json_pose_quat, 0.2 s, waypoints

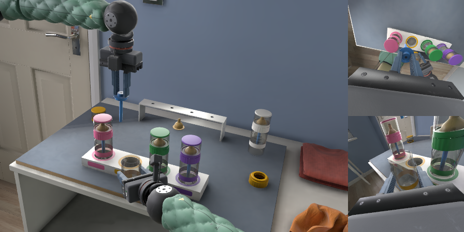R 573 0 74, 27 94 -22, 96 -27 -1, 55. L 627 117 272, 0 0 -100, 41 -91 0, 21. Base. Camera 64 -633 675, 65 61 -45, 71 -70 6
{"right": {"position": [0.573, 0.000, 0.074], "rotation": [0.378, -0.624, -0.469, -0.497], "gripper": 0.055}, "left": {"position": [0.627, 0.117, 0.272], "rotation": [0.002, -0.978, -0.209, -0.001], "gripper": 0.021}, "base": [0.000, 0.000, 0.000]}

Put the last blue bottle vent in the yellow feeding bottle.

{"right": {"gripper": 0.050}, "left": {"position": [0.603, 0.064, 0.280], "rotation": [-0.001, -0.978, -0.209, 0.001], "gripper": 0.018}}
